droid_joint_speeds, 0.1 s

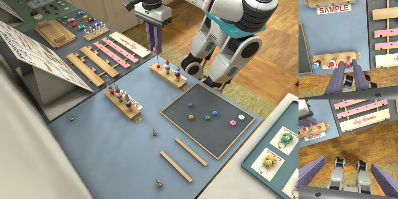R joints 105 0 -78 88 104 -102 90, 366 69 262, 0 0 -100, 0 -100 0, 128. L joints 73 47 -66 100 81 -104 76, 472 245 120, -1 0 -100, 45 -89 -1, 22. Torso joints 345. Base. Camera 650 843 565, -13 -63 -77, -95 30 -8

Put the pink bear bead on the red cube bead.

[0.00, 0.00, 0.00, 0.00, 0.00, 0.00, 0.00, 0.00, -0.07, 0.06, 0.00, 0.11, -0.04, 0.08, 0.04, 0.86, 0.000, 0.000, 0.000, 0.00]
